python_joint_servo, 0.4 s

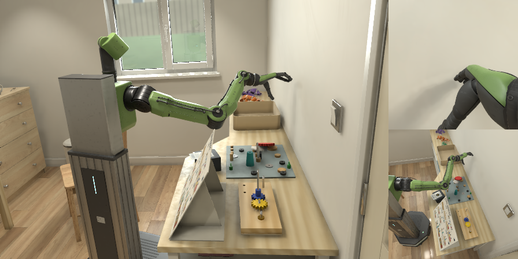R joints 36 63 83 -65 34, 536 -710 345, 22 -66 -71, 52 -54 66, 96, tips 15 -18 120, 21 108 123, 4 112 122, -13 113 118. Torso joints 623. Base. Camera -1203 -1014 737, 86 40 -32, 41 -91 -6
arm.servo_j([0.626, 1.107, 1.440, -1.136, 0.597])
arm.gripper.move(0.096)
arm.move_thumb(0.015, -0.018, 0.120)
arm.move_index(0.021, 0.108, 0.123)
arm.move_middle(0.004, 0.112, 0.122)
arm.move_ring(-0.013, 0.113, 0.118)
torso.move(0.623)
base.move(0.000, 0.000, 0.000)

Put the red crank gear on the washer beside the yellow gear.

arm.servo_j([0.694, 0.999, 1.363, -1.229, 0.446])
arm.move_index(0.021, 0.112, 0.121)
arm.move_ring(-0.012, 0.112, 0.119)
